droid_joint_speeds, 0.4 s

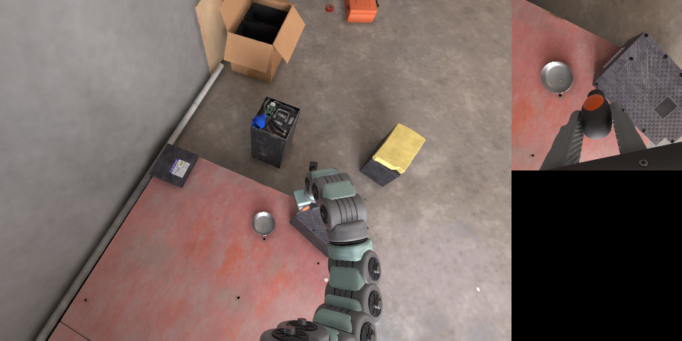R joints 29 1 25 27 53 -35 -4, 389 -282 393, 0 0 -100, -20 -98 0, 34. Torso joints 95. Base. Head -26 69. Camera 271 -24 1288, 33 -16 -93, -43 -90 0

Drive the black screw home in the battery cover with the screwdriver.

[0.00, 0.00, 0.00, 0.00, -0.01, 0.00, 0.79, 0.78, -0.001, 0.000, 0.000, 0.000, 0.00, 0.00]
